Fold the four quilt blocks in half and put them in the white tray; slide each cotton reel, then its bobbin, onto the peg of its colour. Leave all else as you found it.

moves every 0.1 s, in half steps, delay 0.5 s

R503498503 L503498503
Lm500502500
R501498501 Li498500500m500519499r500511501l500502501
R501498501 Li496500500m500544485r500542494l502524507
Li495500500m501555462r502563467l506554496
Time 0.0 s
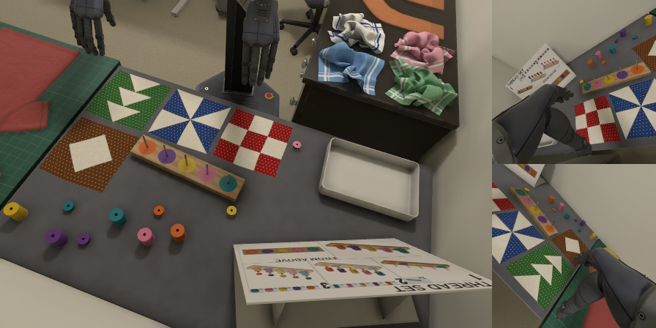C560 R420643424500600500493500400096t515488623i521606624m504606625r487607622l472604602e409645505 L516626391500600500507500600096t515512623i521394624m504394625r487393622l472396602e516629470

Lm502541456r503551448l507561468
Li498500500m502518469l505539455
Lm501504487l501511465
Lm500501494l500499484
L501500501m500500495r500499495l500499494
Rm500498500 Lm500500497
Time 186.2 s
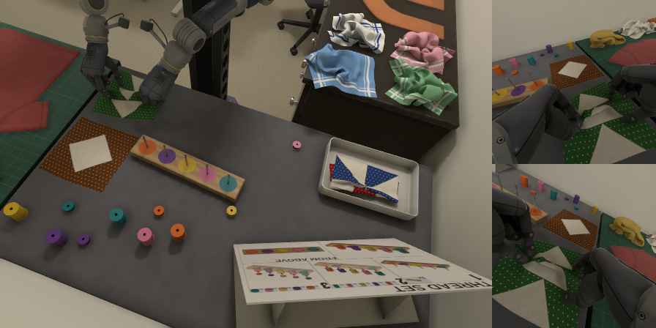C560 R416683414525596491467500406028t515517624i515576625m506544574r490540566l479539559e457619503 L441679404456588516533500594000t515469623i518455623m506455563r490457556l478458551e525629478

Rt500505500i500495500
R500506500t500505500i500495500
Rt500501500i500495500
Ri500494500
Ri500494500
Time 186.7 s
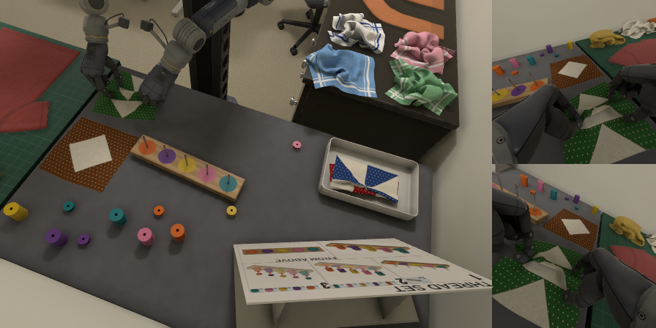C560 R416683414525596491467500406026t515517624i516573626m506544574r490540566l479539559e456619503 L441679404456588516533500594000t515469623i518455623m506455563r490457556l478458551e525629478

Ri500493500
Ri500492499
Rt500506499i500492498
R503506506t501519496i503480493m500500497r500501498l500500498
Rt502531492i505471488r500500497
Rt502532490i505474487m500500497r500500497l501500497
Rt501518494i502486494m500500497r500500497
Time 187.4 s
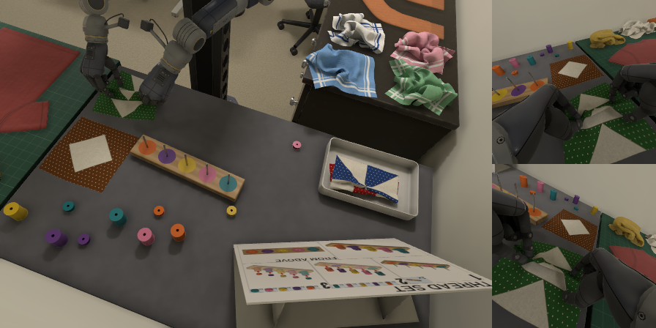C560 R416683414525596491467499406024t515517625i515567626m506544574r490540566l479539559e456619503 L441679404456588516533500594000t515469623i518455623m506455563r490457556l478458551e525629478

Rt502520493i503485493m500500497r500500497l501501498
Rt502522492i503482491m500500497r500500497l500500498
Rt502524490i503480489m500500497r500500497l500500498
Rt502525490i504478489m500500497l500500498
Ri504478488m500500497r500501497l500501498
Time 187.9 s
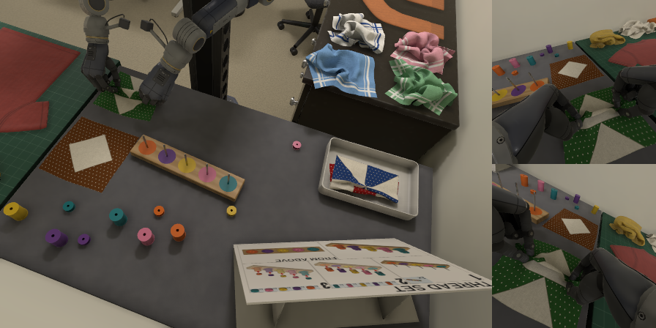C560 R416684414525596491467500406000t516534622i518547620m506544572r490540563l479539557e456619503 L441679404456588516533500594000t515469623i518455623m506455563r490457556l478458551e525629478

Rt503527489i505477487m500500497l500501498
Rt503528488i505476487m500500497
Rm500501498r499501499l500501499
Rt503529487i505475486l500501499
Rt503531487i505475485
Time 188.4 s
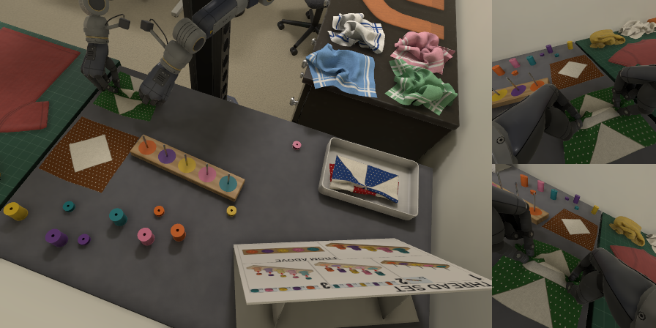C560 R416683414525596491467500406000t516534623i518547622m506544567r490540559l479540554e456619503 L441679404456588516533500594000t515469623i518455623m506455563r490457556l478458551e525629478

Rr500501499
Ri505475485
Rt503532486i505474484r500502499
hold
hold
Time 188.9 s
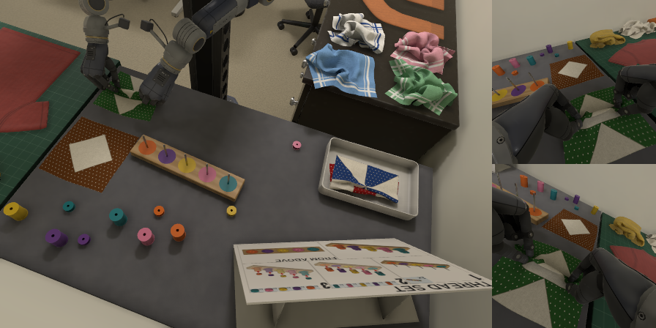C560 R416683414525596491467500406000t515533623i518545623m507545563r490542557l478541551e456619503 L441679404456588516533500594000t515469623i518455623m506455563r490457556l478458551e525629478

R500492503 L500494503499500499500
R499480501500500497500 L500486503499500496500
R499464499497500494500t503530488i505477486 L500478503497500494500
R497454500497500492500t502522493i503484492m500500499e503498494 L500470503497500492500
R499450501496500490500t501516495i502490495e501500493 L500462506497500492500
R499450501496500487500i502489495e497502494 L500458506497500492500
R499452501496500490500e497502494 L500456506497500492500
R499452501497500494500 L500454506
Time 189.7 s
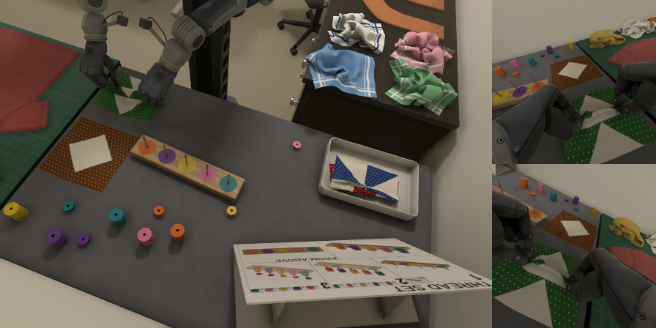C560 R416680414526596491467500406000t515533624i518545623m506545563r490543556l478542551e457619503 L441677404457589515533500594000t515469623i518455623m506455563r490457556l478458551e525629478

R501452504t502516495 L500452506
R501450504t502517495i502488494m500500501 L500452506
R503450506 L501452507
R501454507 L501452507
R501462507e500500494 L501460504
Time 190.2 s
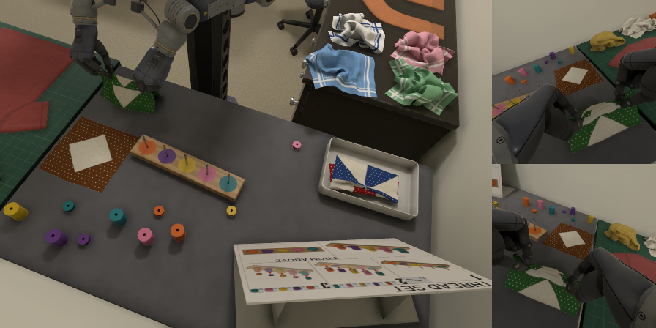C560 R416667413534593487466500406000t515533624i518546624m507545562r490543556l478542551e457619502 L441667404464592512533500594000t515469623i518455623m506455563r490457556l478458551e525629477

R500474506e501500493 L501472504
R500486503e500500497 L500486503
hold
hold
L500498503499500499500
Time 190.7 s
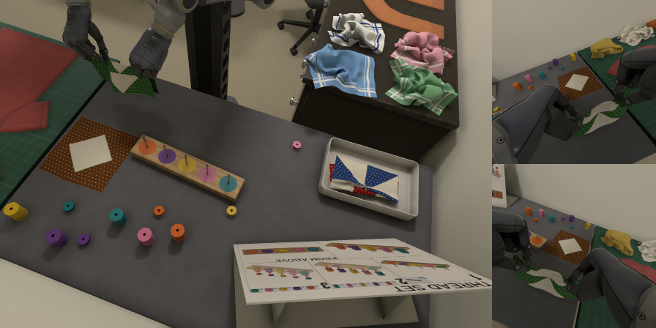C560 R416654414535593487466500406000t514534624i517546624m507545563r490543556l478542551e456619502 L442654405464592512533500594000t515469623i518455623m506455563r490457556l478458551e524630476

hold
hold
L501500501
hold
Re489506509
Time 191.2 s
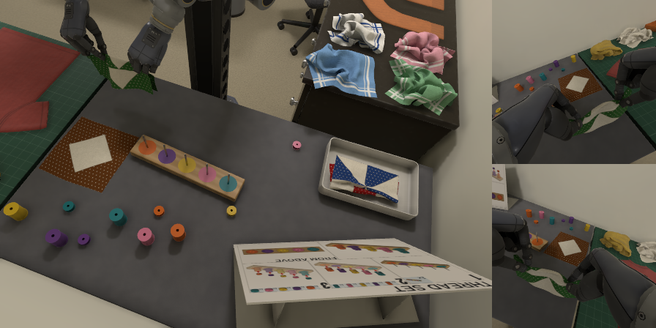C560 R416652414535593487467500406000t514534624i517546624m507545563r490543556l478542551e457619501 L442651406465593512533500594000t515469623i518455623m506455563r490457556l478458551e524630474

Re469518523
Re454524533
Re451522533
Re452518529
Re455516526
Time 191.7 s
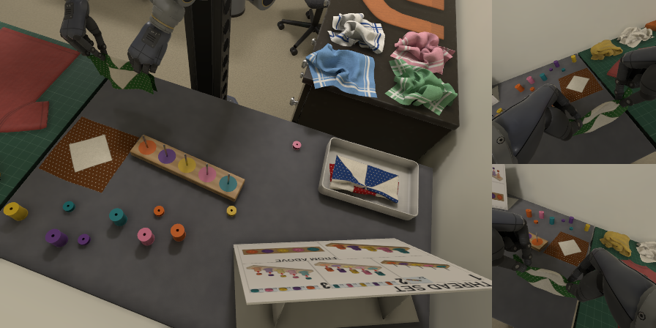C560 R416652414535593487466500406000t514534624i517546624m507545563r490543556l478542551e456620502 L442651406465593512533500594000t515469623i518455623m506455563r490457556l478458551e524630474

Re455512523
Re458510520
R503500503e462508516
Re465508516
Re466506512
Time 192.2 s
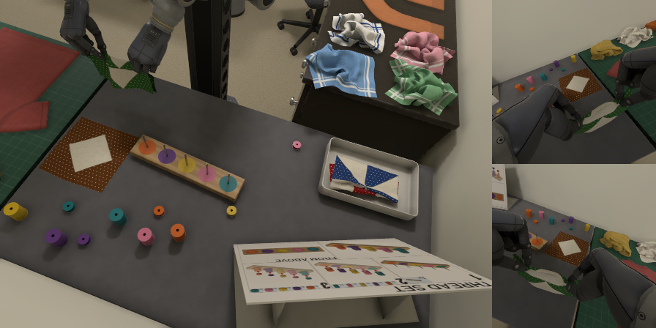C560 R416652415535593487467500406000t514534624i517546624m507545563r490543556l478542551e446624509 L442651406465593512533500594000t515469623i518455623m506455563r490457556l478458551e524630474

Re468504510
Re469504509
Re470504507
Re472502509
R501498501e473500507 L501498501
